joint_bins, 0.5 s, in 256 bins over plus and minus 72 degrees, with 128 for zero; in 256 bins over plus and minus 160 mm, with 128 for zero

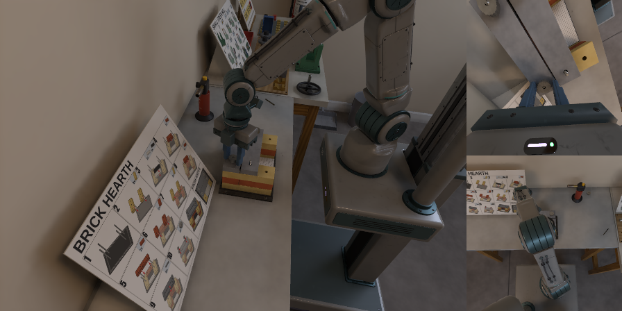R joints -30 19 -11 116 5 46 132, 465 156 118, 0 0 -100, -90 43 0, 33. Torso joints 513. Base. Camera 397 753 683, 8 -73 -68, -98 -17 6

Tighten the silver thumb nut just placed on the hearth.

145 128 148 128 118 128 32 76 128 128 128 128
